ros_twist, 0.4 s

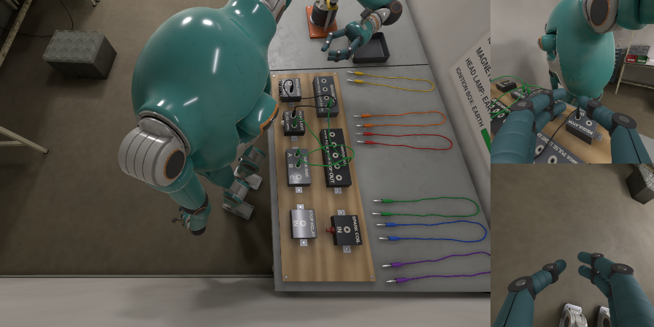R -129 -315 360, -67 7 -74, -38 82 43, 17, tips 0 -18 145, 12 16 146, -12 16 146. L 218 360 981, -50 -85 -15, -86 51 -3, 17, tips 0 18 145, 12 -17 146, -12 -16 147. Base. Camera 308 -304 1580, -22 29 -93, 87 49 -5

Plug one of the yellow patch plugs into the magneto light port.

right_twist: {linear: {x: 0.000, y: 0.000, z: 0.000}, angular: {x: 0.00, y: 0.00, z: 0.00}}
right_gripper: {position: 0.017}
right_thumb: {thumb_x: 0.000, thumb_y: 0.000, thumb_z: 0.000}
right_index: {index_x: 0.000, index_y: 0.000, index_z: 0.000}
right_middle: {middle_x: 0.000, middle_y: 0.000, middle_z: 0.000}
left_twist: {linear: {x: 0.000, y: 0.000, z: 0.000}, angular: {x: 0.00, y: 0.00, z: 0.00}}
left_gripper: {position: 0.017}
left_thumb: {thumb_x: 0.000, thumb_y: 0.000, thumb_z: 0.000}
left_index: {index_x: 0.000, index_y: 0.000, index_z: 0.000}
left_middle: {middle_x: 0.000, middle_y: 0.000, middle_z: 0.000}
cmd_vel: {linear: {x: 0.109, y: -0.029}, angular: {z: 0.389}}
